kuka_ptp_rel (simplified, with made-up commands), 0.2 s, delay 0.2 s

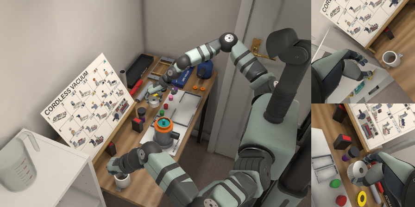R joints 119 33 53 94 38 0 -51, 592 -143 113, 0 -1 -100, 91 42 0, 51, tips 13 9 105, 20 72 105, 5 72 105, -8 36 47. L joints 147 62 44 108 60 -1 -47, 512 341 200, -1 -1 -100, -100 0 1, 26, tips 13 -20 105, 20 -58 106, 6 -58 105, -9 -34 55. Torso joints 612. Base. Camera 174 751 1092, 29 -64 -71, -91 -41 0

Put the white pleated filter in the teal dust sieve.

R: PTP_REL {A1 4.73, A2 -5.05, A3 3.47, A4 3.68, A5 8.19, A6 -0.53, A7 14.19}
R: GRIP(36.4)
L: GRIP(25.8)
